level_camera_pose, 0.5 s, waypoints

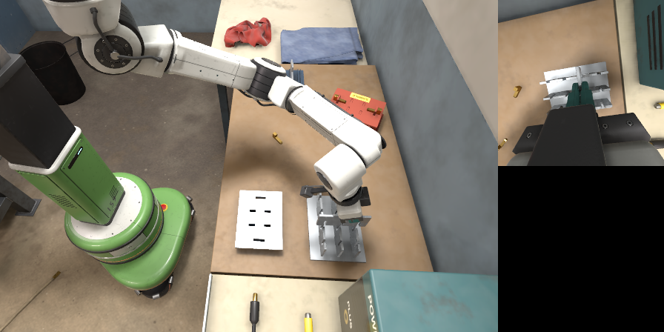R 245 695 314, 38 93 -2, -5 0 -100, 6. Base. Camera 823, -2 83 56, 100 3 0
R561674329538593498495500400006 B500500500

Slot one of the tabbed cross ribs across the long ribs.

R561684329537593498495500400000
